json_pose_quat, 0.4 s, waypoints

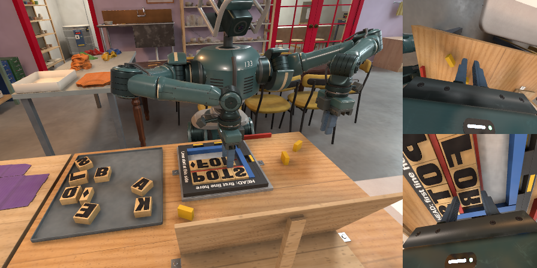R 397 -78 44, 0 0 -100, -100 -2 0, 49. L 382 260 115, 0 1 -100, 100 2 0, 14. Base. Camera 978 -230 482, -86 10 -50, 13 99 -2
{"right": {"position": [0.397, -0.078, 0.044], "rotation": [0.000, -0.716, 0.698, -0.002], "gripper": 0.049}, "left": {"position": [0.382, 0.260, 0.115], "rotation": [0.002, -0.700, -0.714, -0.004], "gripper": 0.014}, "base": [0.000, 0.000, 0.000]}

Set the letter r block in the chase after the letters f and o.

{"right": {"position": [0.397, -0.078, 0.043], "gripper": 0.064}}
